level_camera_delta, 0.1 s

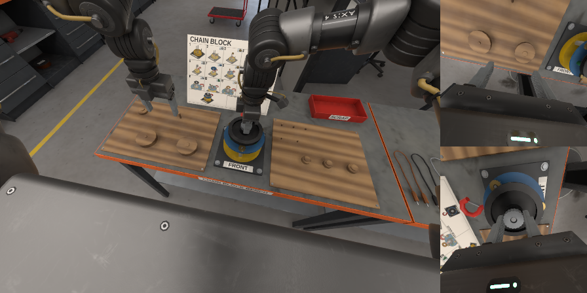R 95 438 354, 0 100 0, -9 0 -100, 39. L -190 374 368, 0 100 0, 98 0 -22, 80. Base. Camera 588, 0 86 52, 100 0 0

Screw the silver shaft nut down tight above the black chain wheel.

R499499500500559500494 L500500499 B500500500
